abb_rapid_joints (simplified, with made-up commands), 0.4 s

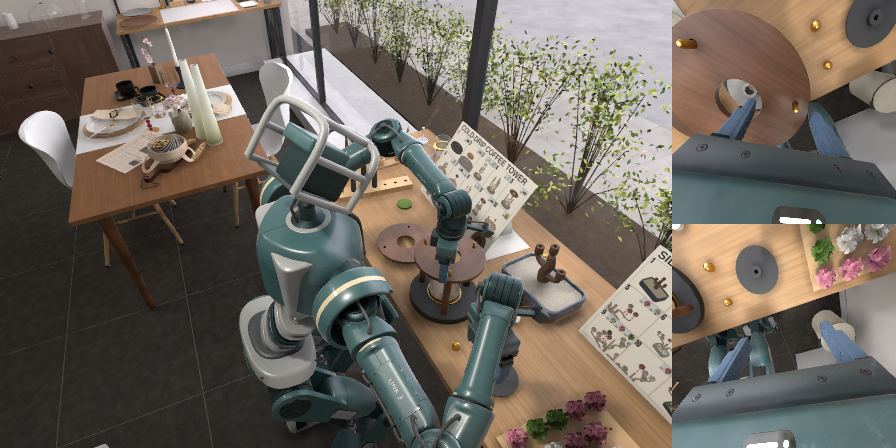R joints 100 95 -74 133 -72 109 48, 268 -370 216, 0 0 -100, -12 -99 0, 97. L joints 112 -2 -95 91 -68 84 47, 350 -102 194, 0 0 -100, -70 -72 0, 76. Torso joints 278. Base. Camera -167 -745 1053, 25 71 -66, 92 -38 -7
T_ROB_R: MoveAbsJ [100.2,94.5,-73.8,132.7,-72.3,109.5,48.2], v10, fine, tool0;
T_ROB_R: g_MoveTo 96.8;
T_ROB_L: MoveAbsJ [112.0,-2.1,-95.3,91.2,-68.0,83.6,47.0], v10, fine, tool0;
T_ROB_L: g_MoveTo 75.8;
Set_torso [277.7];
Set_base [0.0,0.0,0.0];

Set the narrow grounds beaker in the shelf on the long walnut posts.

T_ROB_L: MoveAbsJ [114.5,-2.0,-92.7,89.1,-65.4,86.9,45.9], v80, fine, tool0;
Set_base [-0.1,-0.1,0.0];
